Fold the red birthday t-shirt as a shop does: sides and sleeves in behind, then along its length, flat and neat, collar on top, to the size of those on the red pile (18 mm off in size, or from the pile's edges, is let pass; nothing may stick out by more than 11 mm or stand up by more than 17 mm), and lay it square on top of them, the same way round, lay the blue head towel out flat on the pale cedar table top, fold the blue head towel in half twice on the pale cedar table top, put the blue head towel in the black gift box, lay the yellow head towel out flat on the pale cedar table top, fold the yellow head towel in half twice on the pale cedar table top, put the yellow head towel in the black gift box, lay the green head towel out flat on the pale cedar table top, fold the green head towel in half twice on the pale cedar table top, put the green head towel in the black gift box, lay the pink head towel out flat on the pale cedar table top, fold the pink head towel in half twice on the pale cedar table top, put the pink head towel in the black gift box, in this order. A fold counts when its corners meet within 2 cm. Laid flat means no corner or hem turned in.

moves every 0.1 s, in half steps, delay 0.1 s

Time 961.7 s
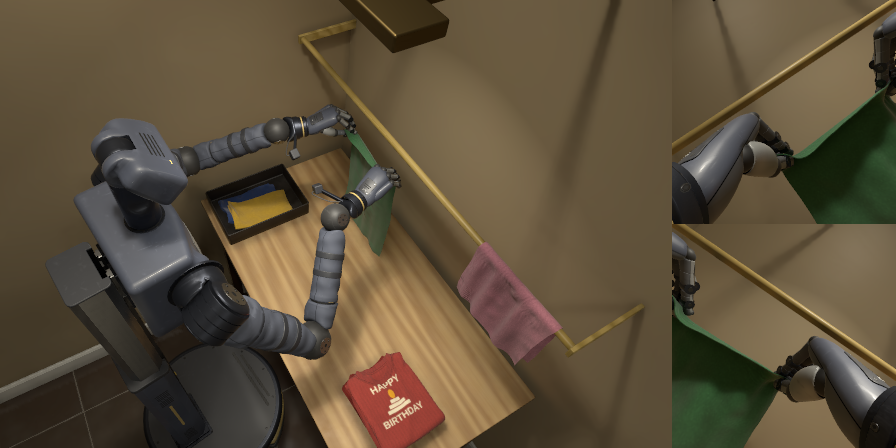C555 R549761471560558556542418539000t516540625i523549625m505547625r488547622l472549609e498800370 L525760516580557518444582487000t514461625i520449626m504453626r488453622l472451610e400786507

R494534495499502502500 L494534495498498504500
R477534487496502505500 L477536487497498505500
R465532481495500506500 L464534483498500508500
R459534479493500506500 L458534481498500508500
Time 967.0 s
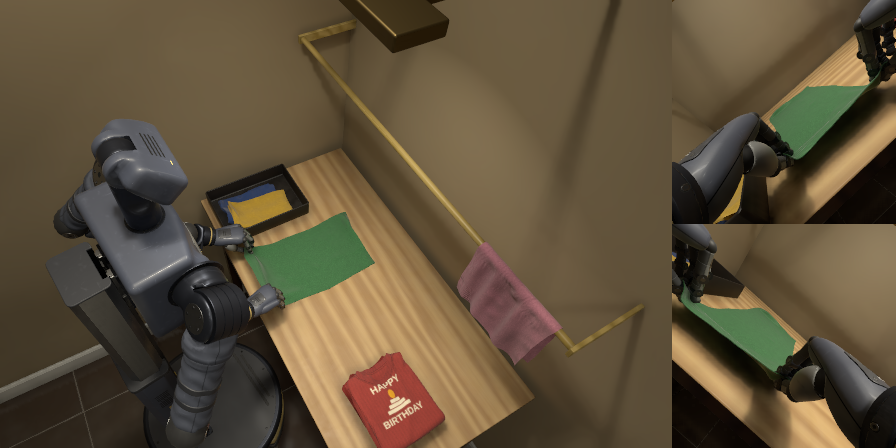C555 R467856428533590530566456561000t516540625i523550625m504547626r488547622l472549609e428805320 L444856473543590509412544480000t514461625i520449626m504453626r488453622l472451610e328795456

R495506496500498500500 L493506497
R494508495 L491508496502498501500
R492510494m500494497 L489512495
R490512493502498501500 L487514494
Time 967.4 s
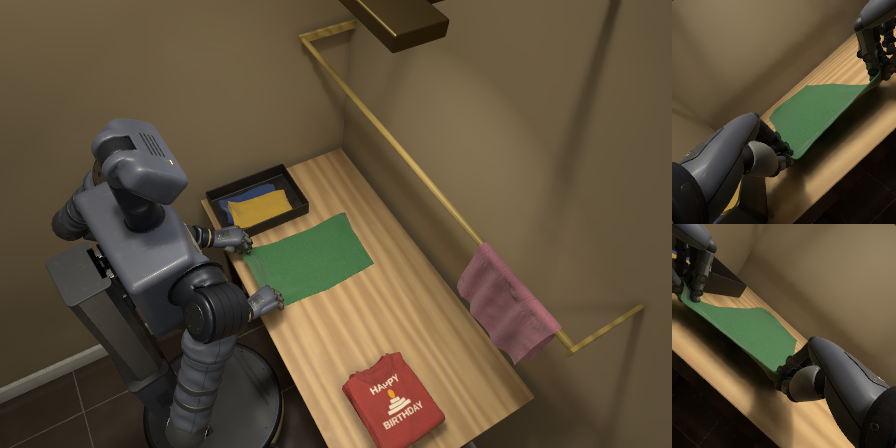C555 R466858427532590530565456562000t516540625i523550626m504547626r488547622l472549609e428804319 L442858472543590510413544479000t514461625i520449626m504453626r488453622l472451610e327795453

R488514492 L487514494
R490514493 L487514494500498500500
R492512494 L489512495
R493510497 L491512496
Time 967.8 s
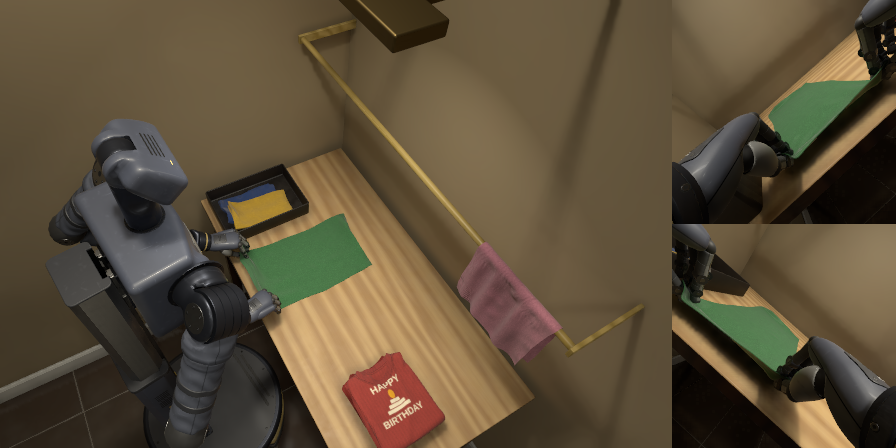C555 R464860425532590531565456562000t515541625i523550626m504547626r488547622l472549609e427804318 L439860471543590511413544479000t514461625i520449626m504453626r488453622l472451610e326795450

R495508497 L495508497
R496506498 L496506500
hold
L498502499
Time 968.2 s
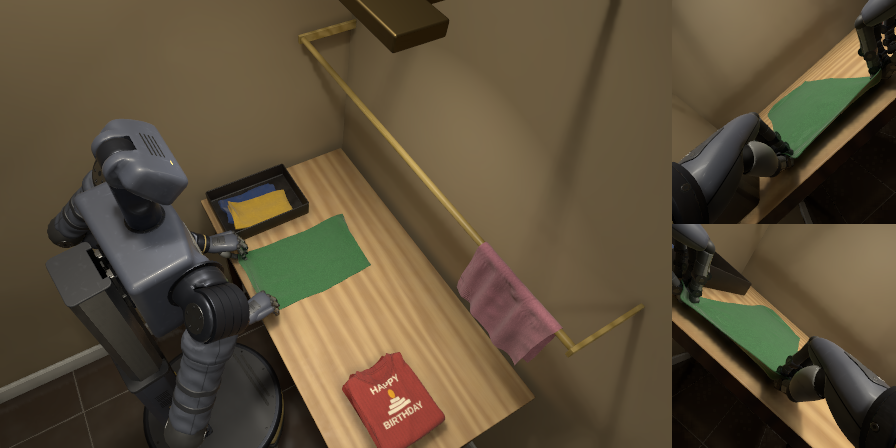C555 R463862425532590531565456562000t515541625i523550626m504547626r488547622l472549609e427804318 L438862470543590511413544479000t514461625i520449626m504453626r488453622l472451610e326795448

hold
hold
R505492503 L505492503
R511484505 L511484505
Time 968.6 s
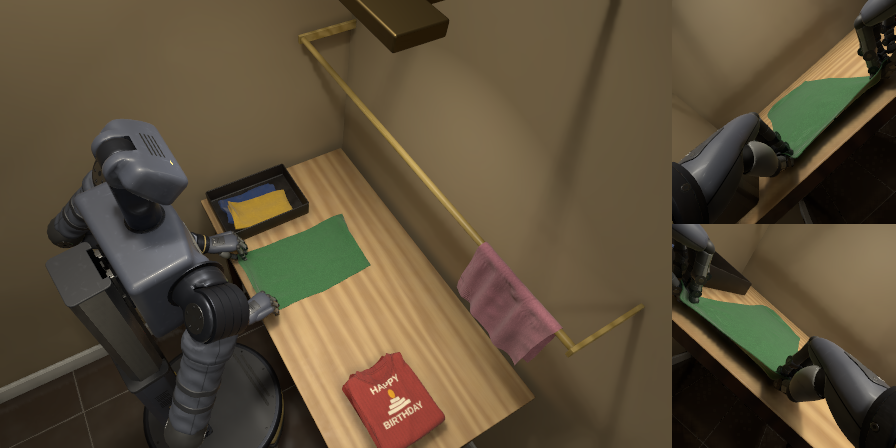C555 R463861425532590531565456562000t515541625i523550626m504547626r488547622l472549609e427804318 L438862470543590511413544479000t514461625i520449626m504453626r488453622l472451610e326795448

R516474508501500498500 L519472511501502498500
R524466511 L525464514500502496500
R530456516501500498500 L532456517500502496500
R534450518502502496500 L535450519
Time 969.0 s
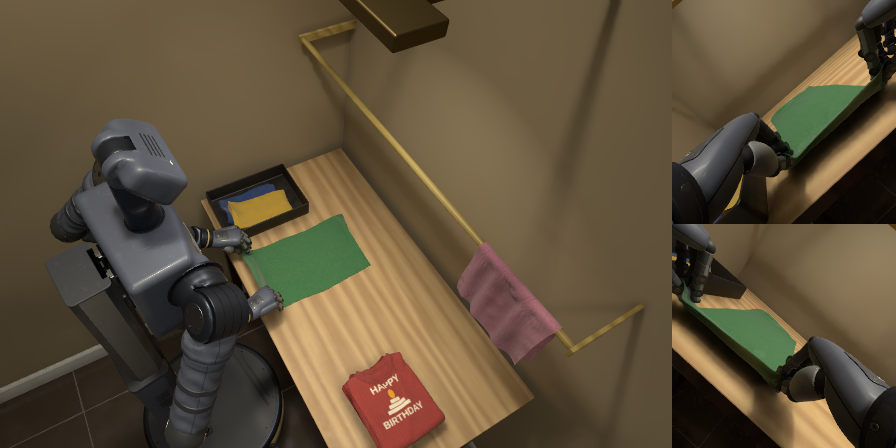C555 R468854428533589531565455562000t515540625i523550626m504547626r488547622l472549609e428804319 L444854473545589510413546480000t514461625i520449626m504453626r488453622l472451610e327795455

R535448519504502495500e518508508 L539446520502502496500
R535446519504500495500 L538446518501502494500
R536446517504500495500 L537446520502500492500
R536446517504500495500 L537446520501500494500
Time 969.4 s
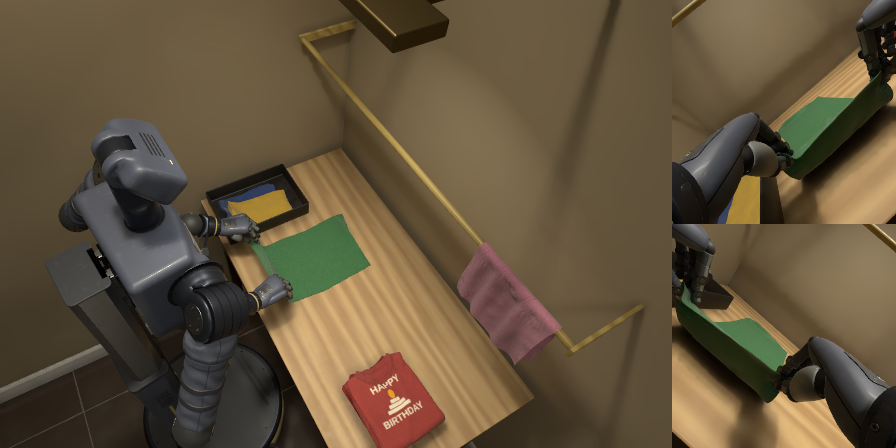C555 R476843432536587533564451560000t515540625i523550625m504547626r488547622l472549609e432806321 L452843477548587511415549481000t514461625i520449626m504453626r488453622l472451610e330795463

R537446520504500495500 L537446520501500494500e522504543
R537448520504500495500 L537446520502500492500e523504541
R539448520504500495500 L537448520503500493500e525504536
R540446519505500494500 L537446520503500495500e528504535
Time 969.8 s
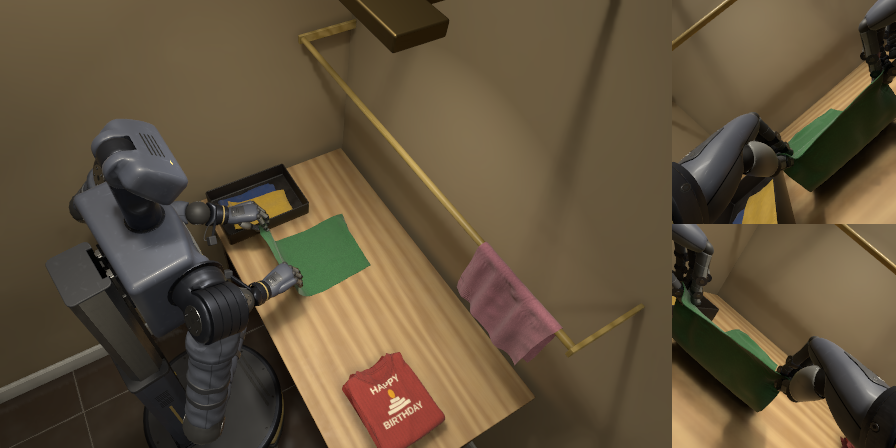C555 R484831436539585536562447558000t515540625i523550625m504547626r488547622l472549609e438809324 L460831481552584512418554481000t514461625i520449626m504453626r488453622l472451610e335796472

R538446518505500494500 L537446520501500494500e530504536
R538448518504500495500 L537446520502500492500
R537446520504500495500 L537448520502500492500
R539446520504500495500 L537446520501500494500
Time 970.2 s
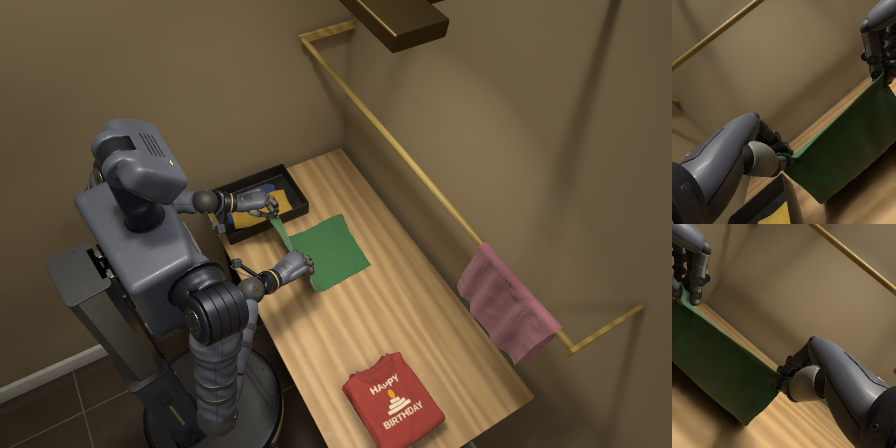C555 R492820440542582539560443556000t515540625i523550625m504547625r488547622l472549609e445811329 L468820486556582513420558482000t514461625i520449626m504453626r488453622l472451610e342797479

R539446520504500495500 L539446520501500494500
R539446520504500495500e545510532 L539448520503500495500
R537448520504500495500e545508532 L537448520503500495500
R538448518505500494500e542506533 L537446520502500492500
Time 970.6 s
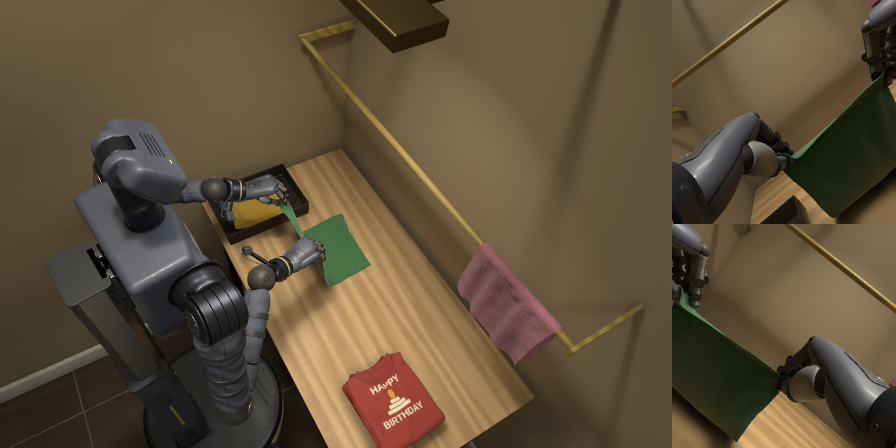C555 R499810444544580541558440555000t515540625i523550625m504547625r488547622l472549609e451813334 L475810490559579514423561482000t514461625i520449626m504453626r488453622l472451610e348798485

R538446518505500494500e541504535 L537446520502500492500
R537444520505500494500e542502537 L535446519502500492500
R537444520507500494500e542500537 L535446519502500492500
R538446518507500494500e542500537 L537446520502500492500
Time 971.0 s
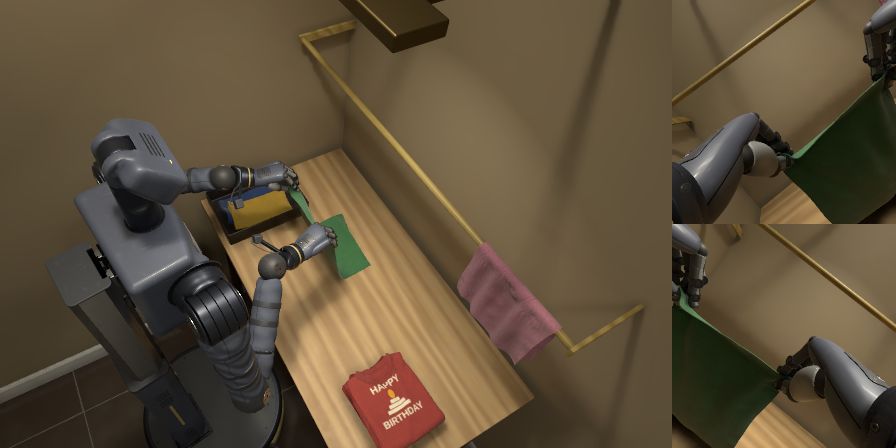C555 R508798448548576544555435552000t515540625i523549625m504547625r488547622l472549609e460814342 L484798494564576514426565483000t514461625i520449626m504453626r488453622l472451610e356798492

R536446517505500494500e542496537 L537444520502500492500
R535444519505500494500e543494540 L535444519502500492500
R535444519505500494500e544490538 L535444519502500492500
R537446520507500494500 L535446519502500492500
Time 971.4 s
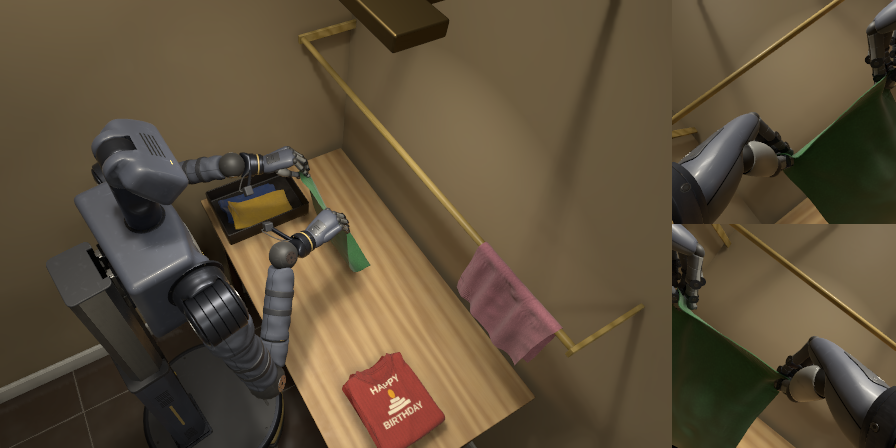C555 R516785453551572547552430549000t515540625i523549625m504547625r488547622l472549609e472813352 L493785499568571515430570484000t514461625i520449626m504453626r488453622l472451610e368796499

R538448518507500494500 L537446520502500492500
R538448518505500494500 L537448520502500492500
R539448520504500495500 L539448520502500492500
R541450521504500495500 L541450521503500493500
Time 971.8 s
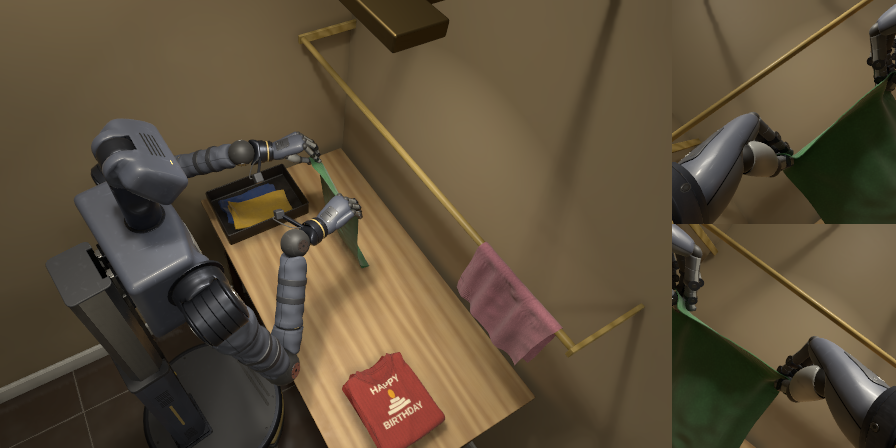C555 R524775457554568550549427547000t515540625i523549625m504547625r488547622l472549609e478811358 L500775502572568516434574485000t514461625i520449626m504453626r488453622l472451610e376794502

R541454521505500494500 L541454521503500493500
R543456522507500494500 L543456522502500492500
R545454521507500494500 L544454523502500492500
R547454522506500492500 L546454524502500492500
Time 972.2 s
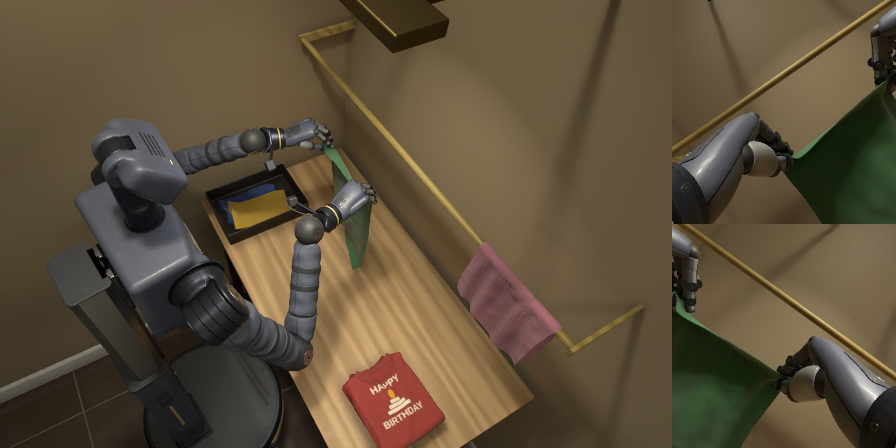C555 R534763463556563553546423543000t515540625i523549625m504547625r488547622l472549609e488806367 L510763508576563517439578486000t514461625i520449626m504453626r488453622l472451610e389790506

R551458524506500492500e540472523 L550458525502500490500
R552464526507500494500e538472522 L552464526502500490500
R554474527504500495500 L554474527501500494500
R555486528504500497500 L553486529500500496500
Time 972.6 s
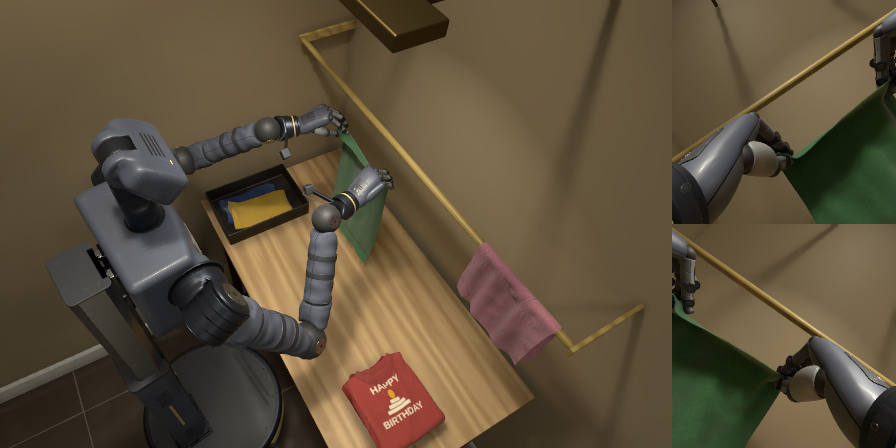C555 R546756468559559555543419541000t515540625i523549625m504547625r488547622l472549609e496800372 L522756514579558518443581487000t514461625i520449626m504453626r488453622l472451610e399786508

R552492526504500497500 L549492527
R543496522 L544496523
R532498517 L534498518
R522498510 L522500510
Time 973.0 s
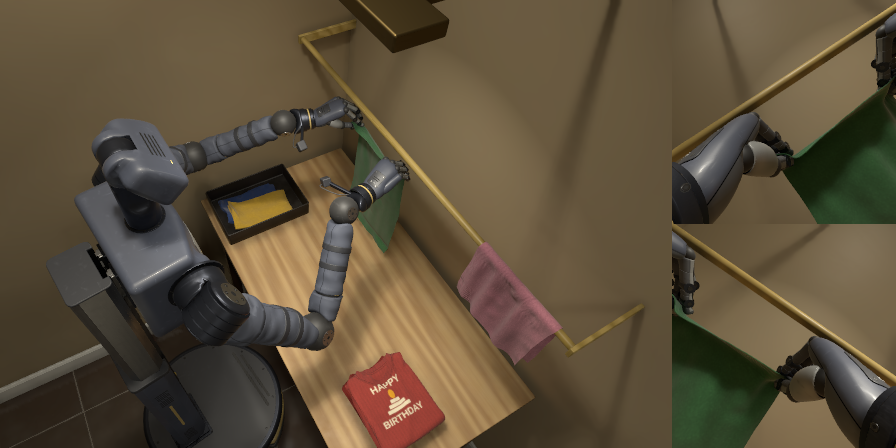C555 R555755474560558556542418540000t515540625i523549625m504547625r488547622l472549609e500797375 L531755519580558518444582487000t514461625i520449626m504453626r488453622l472451610e407782508

R511498505 L511498505
hold
hold
hold
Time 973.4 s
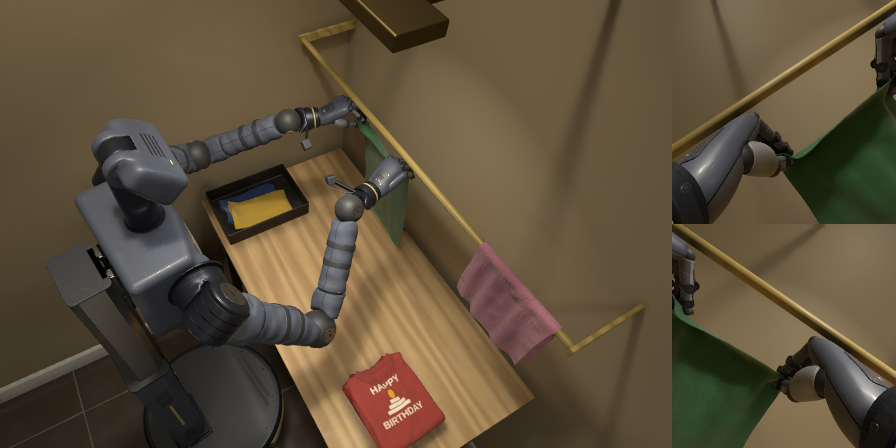C555 R557754474560557556542418539000t515540625i523549625m504547625r488547622l472549609e501796376 L533754520580558518444582487000t514461625i520449626m504453626r488453622l472451610e408781508

hold
hold
hold
hold
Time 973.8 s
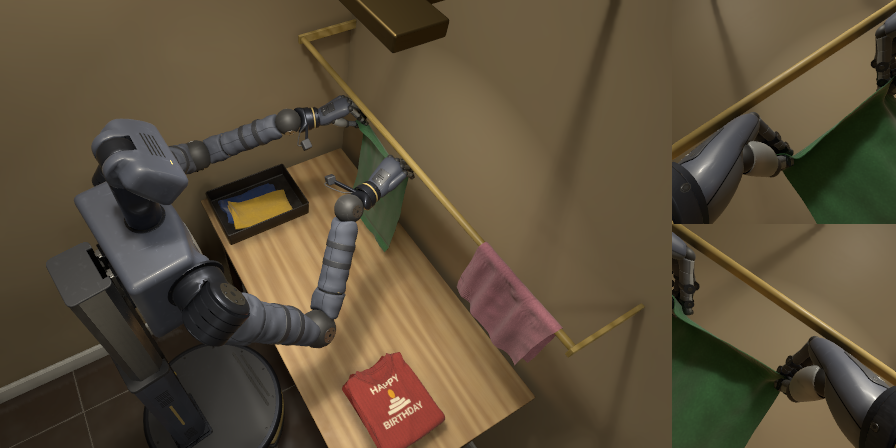C555 R557754474560557556542418539000t515540625i523549625m504547625r488547622l472549609e501796376 L533754520580557518444582487000t514461625i520449626m504453626r488453622l472451610e408781508

hold
hold
hold
hold
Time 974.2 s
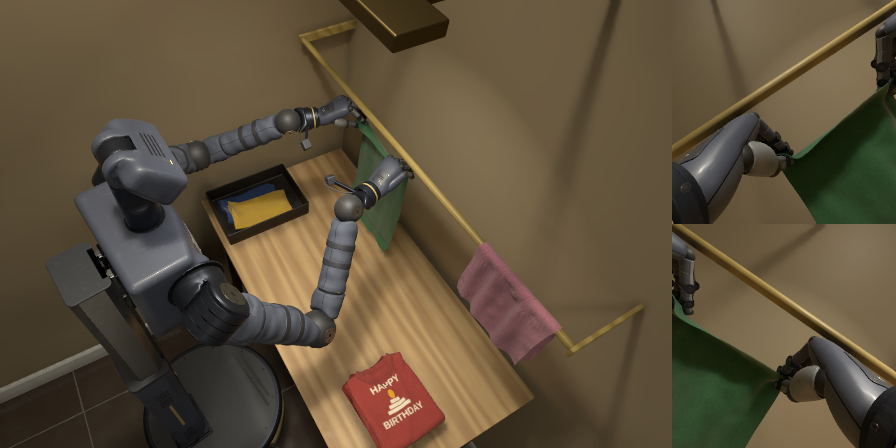C555 R557754474560557556542418539000t515540625i523549625m504547625r488547622l472549609e501796376 L533754520580557518444582487000t514461625i520449626m504453626r488453622l472451610e408781508

hold
hold
R500500500
hold
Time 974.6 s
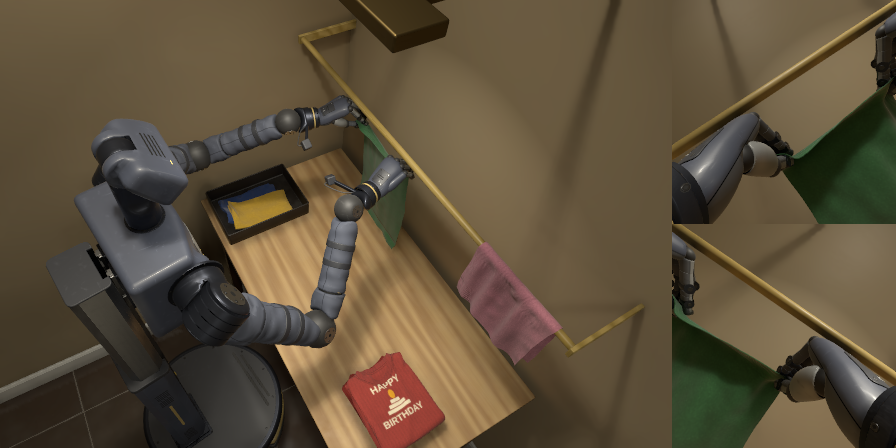C555 R557754474560557556542418539000t515540625i523549625m504547625r488547622l472549609e501796376 L533754520580557518444582487000t514461625i520449626m504453626r488453622l472451610e408781508

hold
hold
hold
hold
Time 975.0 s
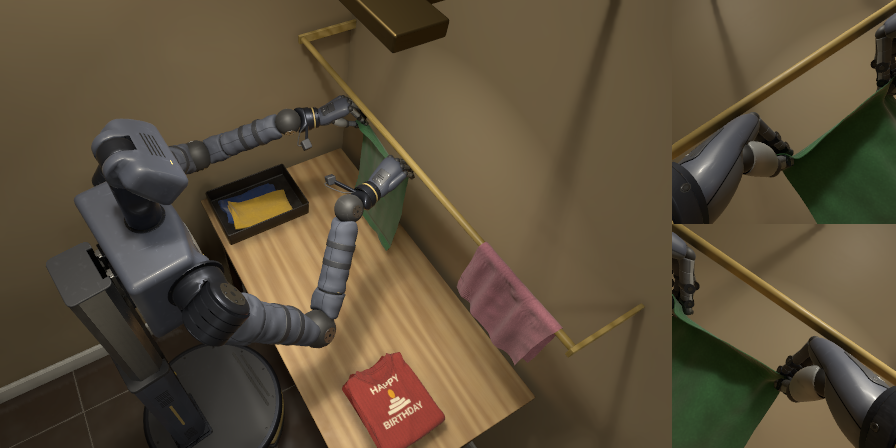C555 R557755474560557556542418539000t515540625i523549625m504547625r488547622l472549609e501796376 L533754520580557518444582487000t514461625i520449626m504453626r488453622l472451610e408781508

hold
hold
hold
hold
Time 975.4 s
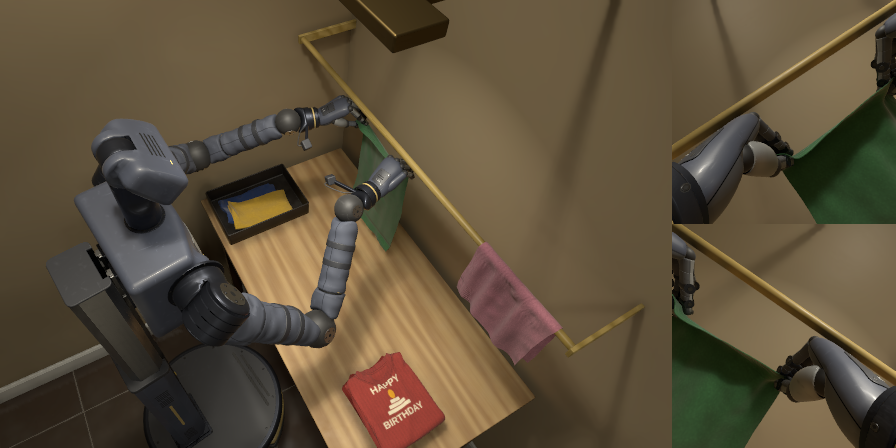C555 R557755474560557556542418539000t515540625i523549625m504547625r488547622l472549609e501796376 L533754520580557518444582487000t514461625i520449626m504453626r488453622l472451610e408781508

hold
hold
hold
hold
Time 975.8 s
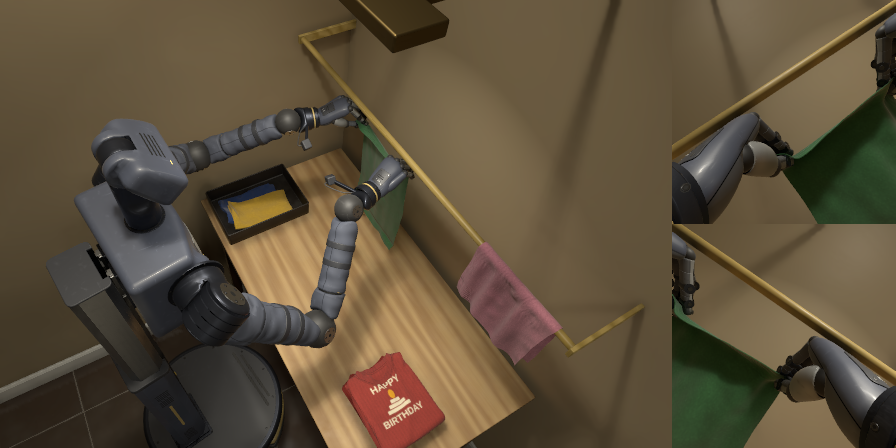C555 R557755474560557556542418539000t515540625i523549625m504547625r488547622l472549609e501796376 L533754520580557518444582487000t514461625i520449626m504453626r488453622l472451610e408781508

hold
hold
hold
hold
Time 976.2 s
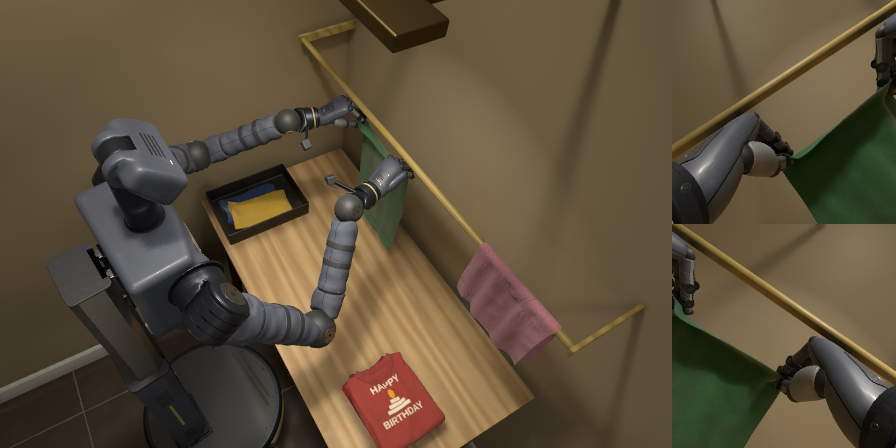C555 R557755474560557556542418539000t515540625i523549625m504547625r488547622l472549609e501796376 L533754520580557518444582487000t514461625i520449626m504453626r488453622l472451610e408781508

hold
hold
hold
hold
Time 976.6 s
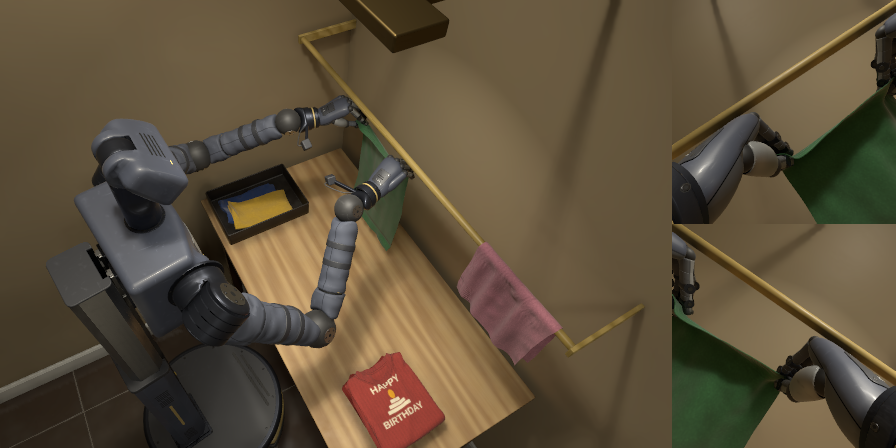C555 R557755474560557556542418539000t515540625i523549625m504547625r488547622l472549609e501796376 L533754520580557518444582487000t514461625i520449626m504453626r488453622l472451610e408781508

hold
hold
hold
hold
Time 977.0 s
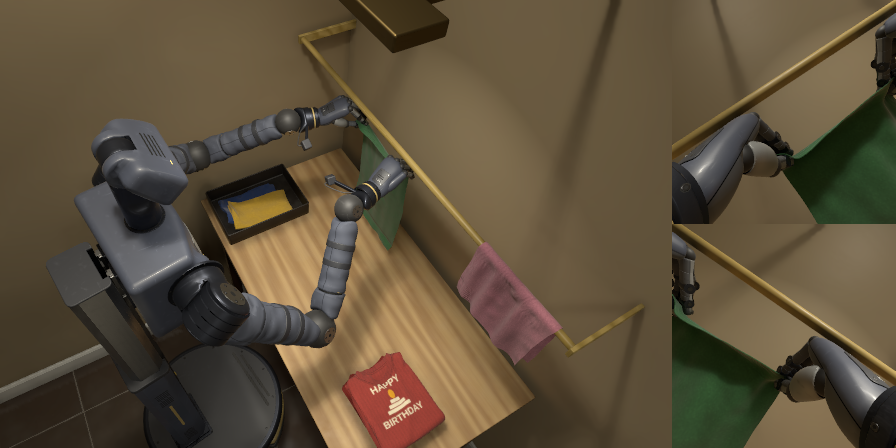C555 R557755474560557556542418539000t515540625i523549625m504547625r488547622l472549609e501796376 L533754520580557518444582487000t514461625i520449626m504453626r488453622l472451610e408781508

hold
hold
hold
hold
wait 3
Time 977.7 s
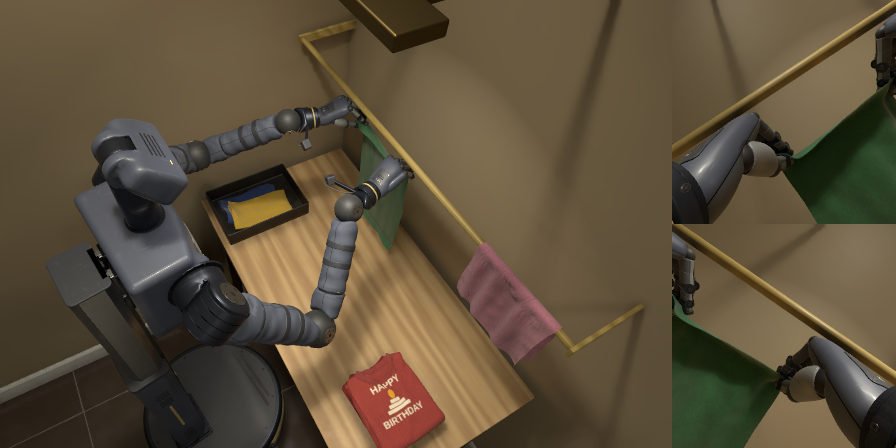C555 R557755474560557556542418539000t515540625i523549625m504547625r488547622l472549609e501796376 L533754520580557518444582487000t514461625i520449626m504453626r488453622l472451610e408781508

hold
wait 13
L498500499
R498506499 L496506498
R495512497 L495512497
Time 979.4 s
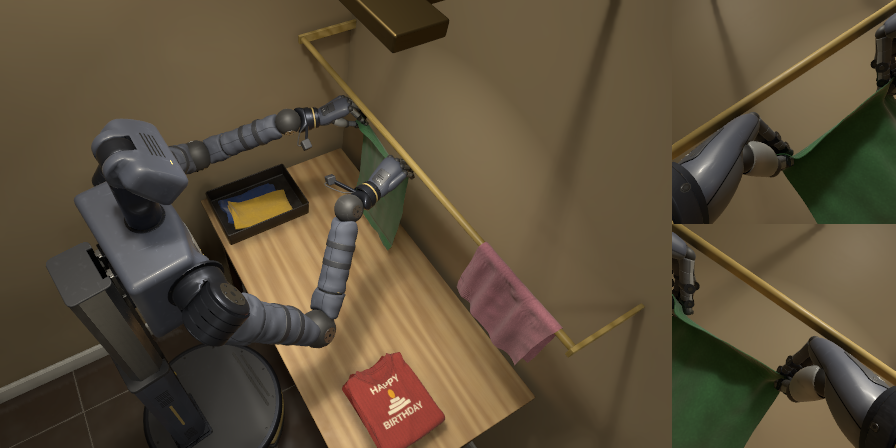C555 R557755474560557556542418539000t515540625i523549625m504547625r488547622l472549609e500796376 L533755520580557518444582487000t514461625i520449626m504453626r488453622l472451610e408782508

R491518496500502500500 L491518496
R487522494 L487522494
R482526492499500502500 L482526492502498501500
R476528489498500504500 L477528487
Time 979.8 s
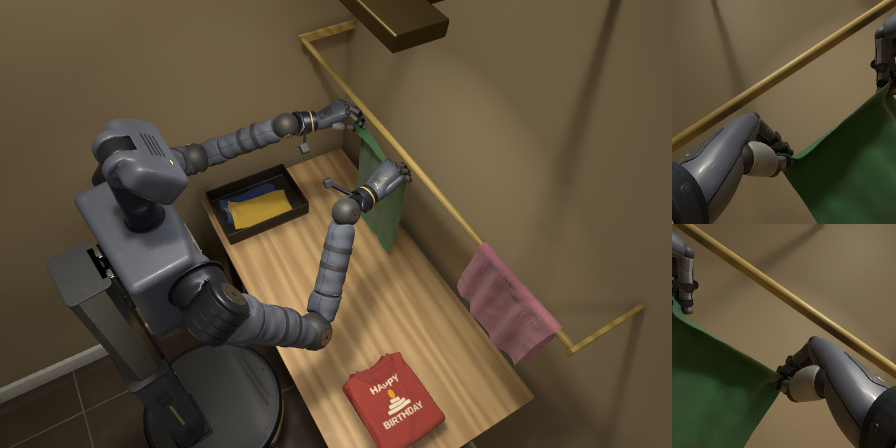C555 R555759473560557555542418539000t515540625i523549625m504547625r488547622l472549609e497799374 L531759519580557518444582487000t514461625i520449626m504453626r488453622l472451610e405785506

R472526485 L473526483499500502500
R470524484496500503500 L472524485498500504500
R470522484496500503500 L470522484500500504500
R469522486496500503500 L470522484500500504500
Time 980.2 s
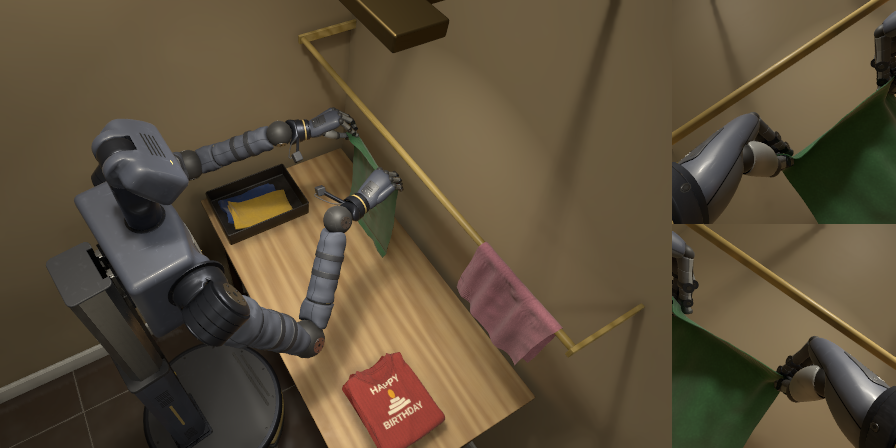C555 R549764470559560554544420541000t515540625i523549625m504547625r488547622l472549609e492803371 L525764516579559518442581487000t514461625i520449626m504453626r488453622l472451610e399789504

R470524484496500503500e483514479 L469524486497500505500
R472524485496500503500e483512479 L471522486
R472524485498500504500e480512482 L472524485500500504500
R471526486497500505500 L472526485500500504500
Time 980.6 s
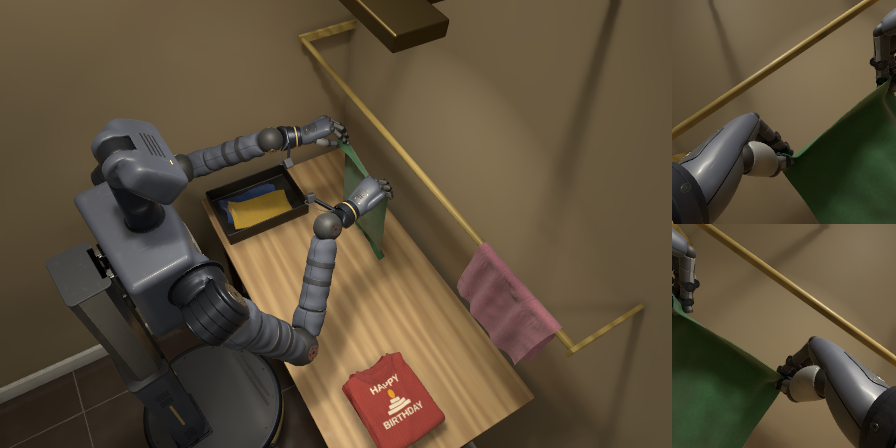C555 R542770467558562553546422542000t515540625i523549625m504547625r488547622l472549609e488806366 L518769512577561518440579486000t514461625i520449626m504453626r488453622l472451610e393792503

R472526485496500503500 L472526485500500504500e469506501
R474526486496500503500 L474526486500500504500e470504499
R474528486496500503500 L475528486497502505500e472508494
R473528487496500503500 L475528486497502505500e471510491
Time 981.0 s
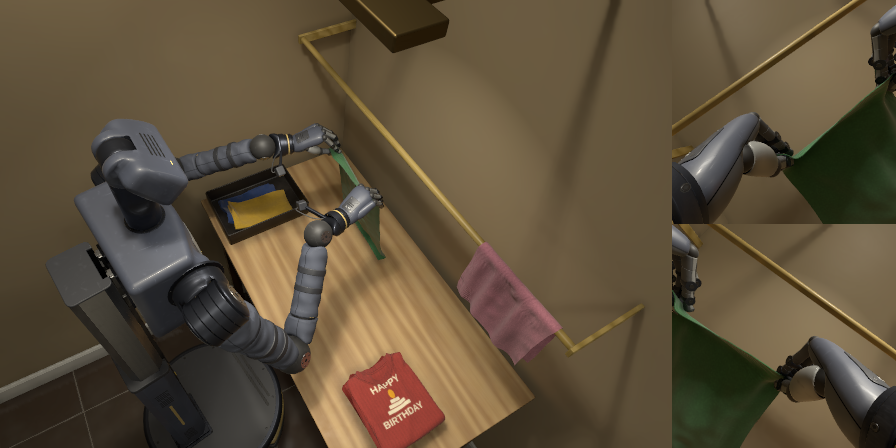C555 R536775464556565552548424544000t515540625i523549625m504547625r488547622l472549609e483809362 L512775509575564518437577486000t514461625i520449626m504453626r488453622l472451610e387794502

R475528486496500503500 L474528486e471510491
R475528488497500505500 L474528486500500504500e471510491
R473528487496500505500 L473528487499500506500e473508492
R473528487496500503500 L475528488497500505500e474508490
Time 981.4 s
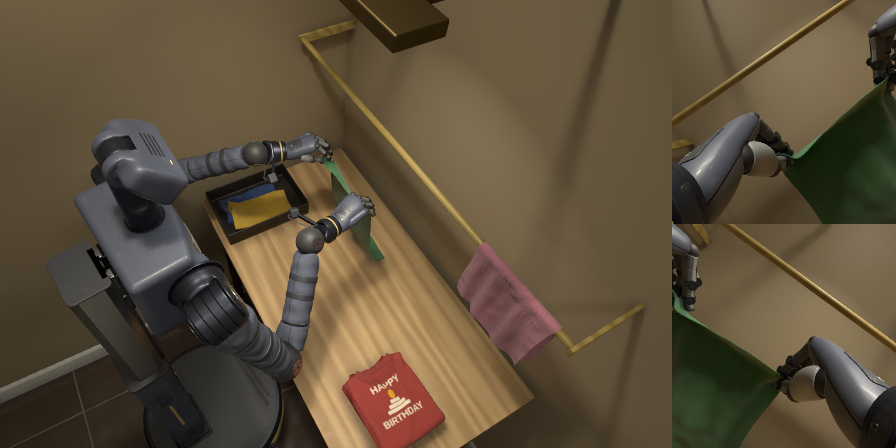C555 R531782461554567550550426546000t515540625i523549625m504547625r488547622l472549609e478811359 L507782506572567517435574486000t514461625i520449626m504453626r488453622l472451610e380796500

R475528486496500503500 L475528488497500505500e472506489
R475528486496500505500 L475528486500500504500e472506489
R475528486 L475528486500500504500e474506490
R475530486498500504500 L475530486499500506500e474506490
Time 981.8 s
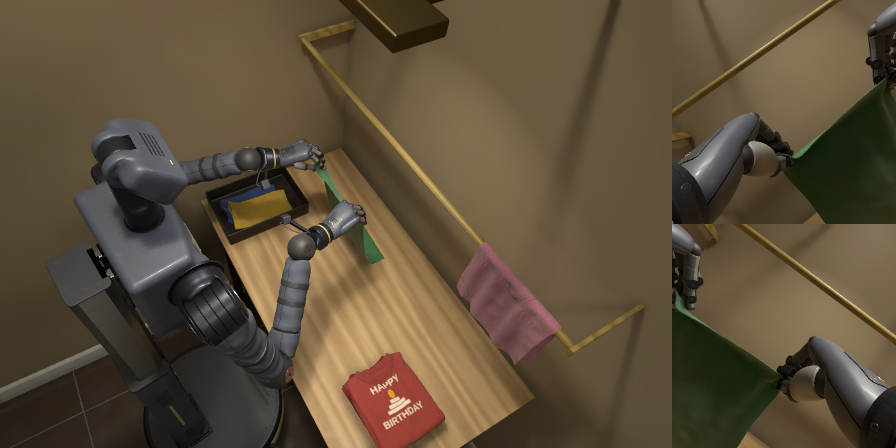C555 R525788458552570548552429548000t515540625i523549625m504547625r488547622l472549609e472813354 L501788503570570516432572485000t514461625i520449626m504453626r488453622l472451610e374798497

R475530486496500505500 L475530486499500506500e474504490
R475528488496500505500 L475530486497500505500e473504487
R475528488496500505500 L475528486498500504500e473506487
R475530486 L475528486500500504500e473504487
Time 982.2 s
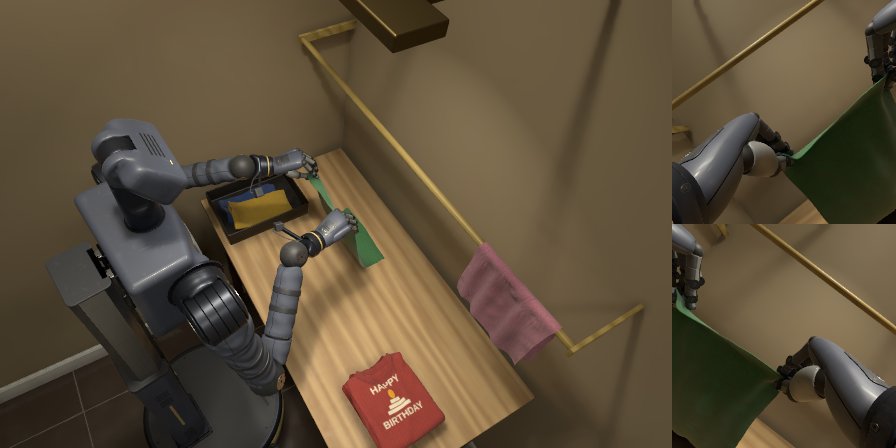C555 R520794455550573546553431550000t515540625i523549625m504547626r488547622l472549609e467814350 L496794500567572515429569484000t514461625i520449626m504453626r488453622l472451610e369799495

R475530486496500503500 L475530486499500506500e475504488
R475530486496500505500 L475530486499500506500e475502488
R475530488 L476530489e474502486
R475530488496500503500 L476530489498500504500
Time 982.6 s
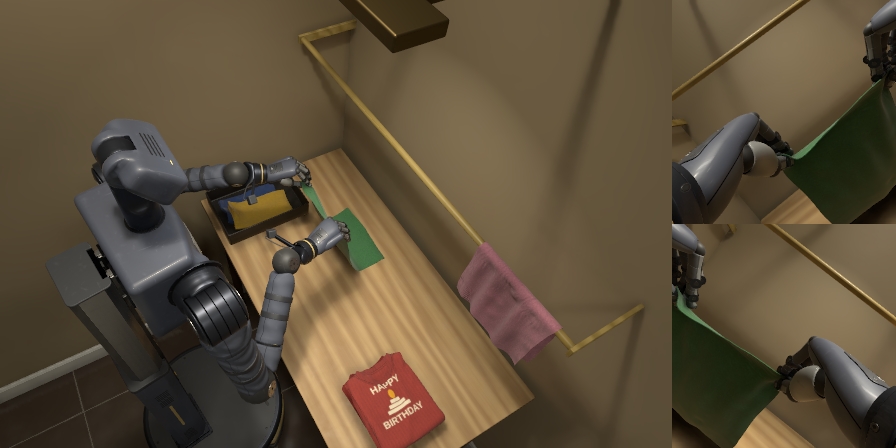C555 R515800453549575545555434551000t515540625i523550625m504547626r488547622l472549609e463815347 L491800498565575515427566484000t514461625i520449626m504453626r488453622l472451610e364800493

R475530488496500505500 L475530486497500505500
R475528486496500505500 L475530486499500506500
R475530486497500505500 L475530486499500506500
R477530487498500504500 L475530486499500506500
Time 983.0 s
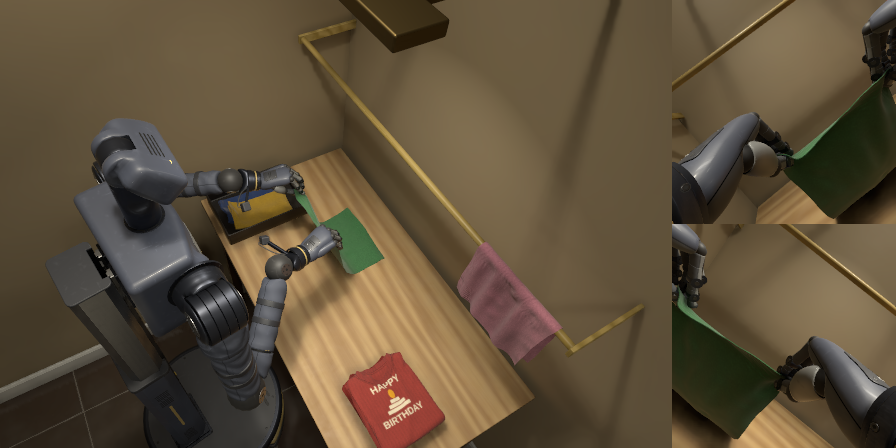C555 R509807449546578542557437553000t515540625i523550625m504547626r488547622l472549609e455815342 L485807495562577514424563483000t514461625i520449626m504453626r488453622l472451610e358800489

R475530486496500503500 L475528486
R475530488496500503500 L475528488498500504500
R475528488496500503500 L475530488497500505500
R475530486496500503500 L476530489
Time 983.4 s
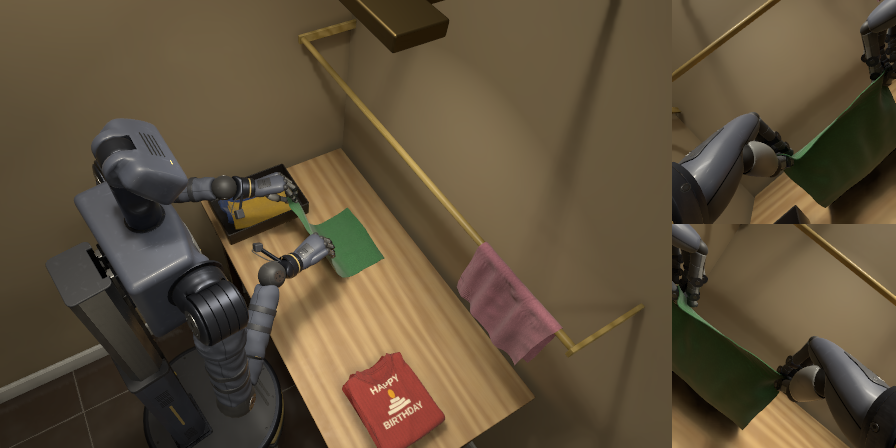C555 R504814447544580541559440554000t515540625i523550625m504547626r488547622l472549609e449814338 L480814492559580514422561483000t514461625i520449626m504453626r488453622l472451610e352800485

R475530486496500505500 L477530487500500504500
R477530487 L476530485499500506500
R477530487498500504500e482496483 L475530486
R475530486496500503500e482494481 L475530486498500504500
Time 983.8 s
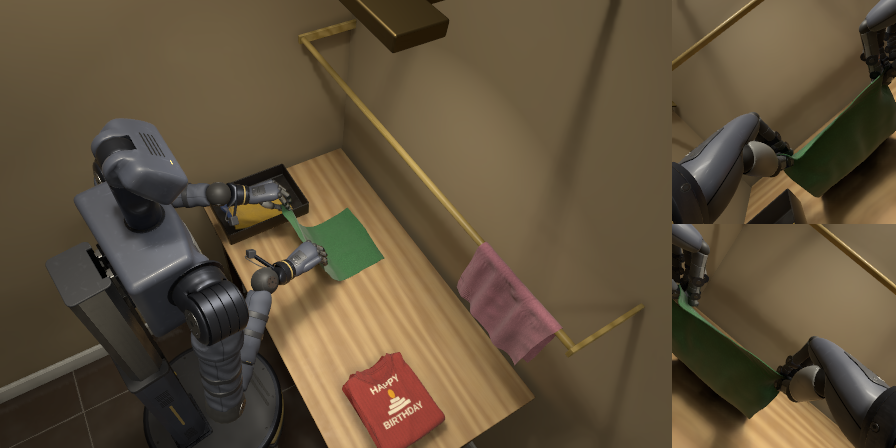C555 R499819444543582539560442555000t515541625i523550625m504547626r488547622l472549609e445813335 L475819489556582513420558482000t514461625i520449626m504453626r488453622l472451610e349800482

R475530486496500505500 L475530486498500504500
R475530488 L476528489500500504500
R475530488496500503500 L475530488499500506500
R475528488496500503500 L475530488
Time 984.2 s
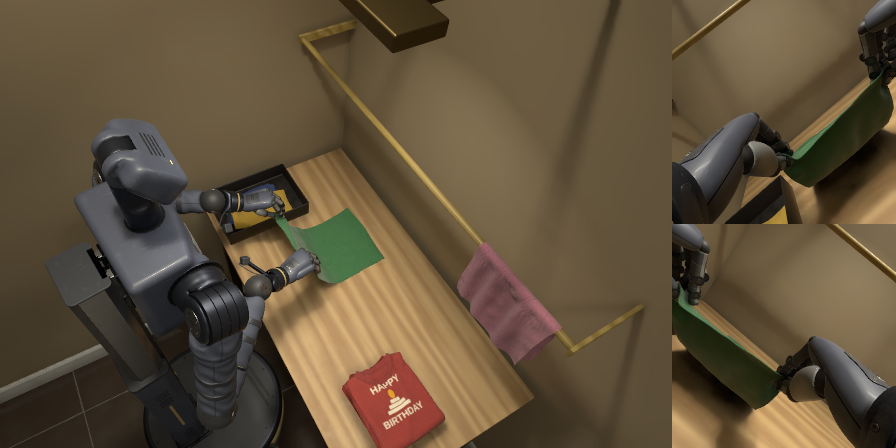C555 R493827441540584537561445557000t515541625i523550625m504547626r488547622l472549609e439811331 L469827486554583513419555482000t514461625i520449626m504453626r488453622l472451610e343799477

R475528486496500503500 L475530486500500504500
R475530486498500504500 L475530486499498506500
R475530486497500505500e495494482 L477530487
R475530486496500505500e503494484 L477530487498500504500
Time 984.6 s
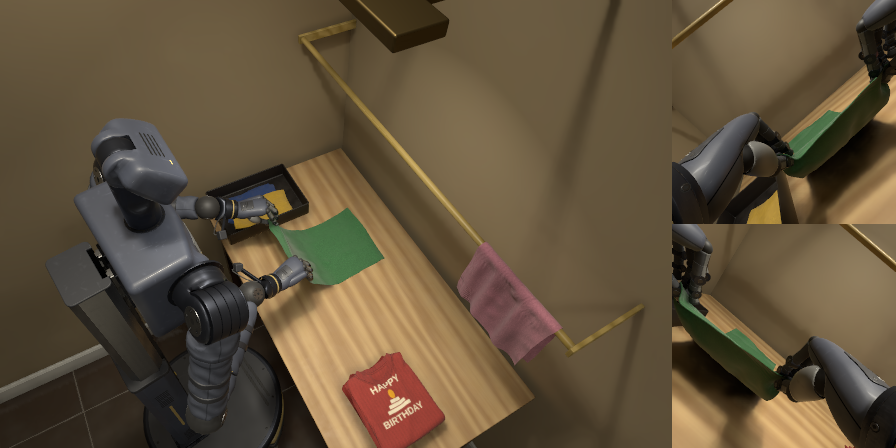C555 R488833438538585535563448558000t515541625i523550625m504547626r488547622l472549609e436810328 L464833484551585512417552481000t514461625i520449626m504453626r488453622l472451610e339799472

R477530487496500503500e506494483 L475530486497500505500
R475530488496500503500e498494486 L475530488499500506500
R475530486496500503500 L475530488
R475530486498500504500 L475528486500500504500
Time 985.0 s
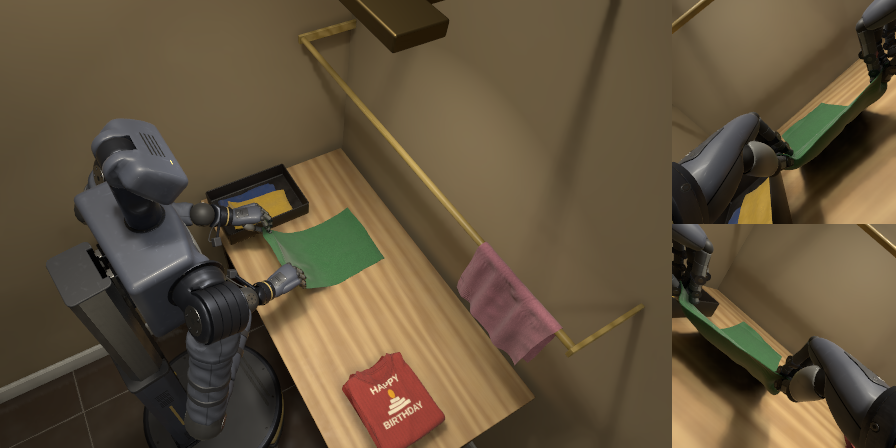C555 R483839436536587533564451559000t515541625i523550625m504547626r488547622l472549609e436809325 L459839481548587511415550481000t514461625i520449626m504453626r488453622l472451610e336798469

R475528486498500504500 L475528486
R475528486 L475530486498500504500
R473530487496500503500 L475530486498500504500
R473530487 L475528488
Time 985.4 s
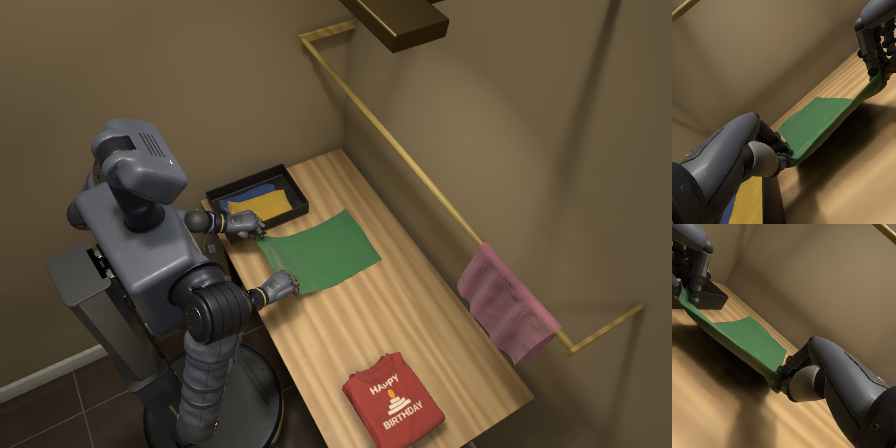C555 R477846432534588532565453560000t515541625i523550625m504547626r488547622l472549609e431807323 L453846478546588511414547480000t514461625i520449626m504452626r488453622l472451610e332797463

R475528488498500504500 L473530487501500503500
R475528486 L475528486500500504500
R477524487497500501500 L479526488
R481522489497500501500 L481522489499500502500
